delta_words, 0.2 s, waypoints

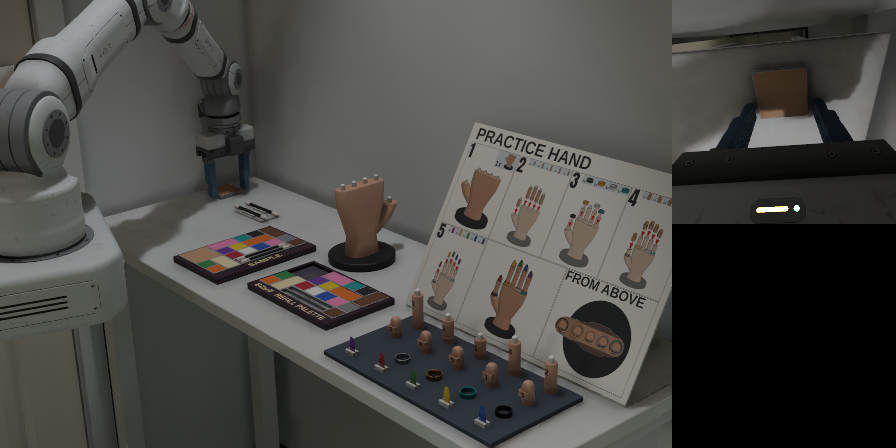R -244 719 2125, 0 100 0, 79 0 62, 65. Base. Camera 737, -1 35 93, 100 4 0

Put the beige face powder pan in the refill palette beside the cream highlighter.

R right 0 close 12 B500500500
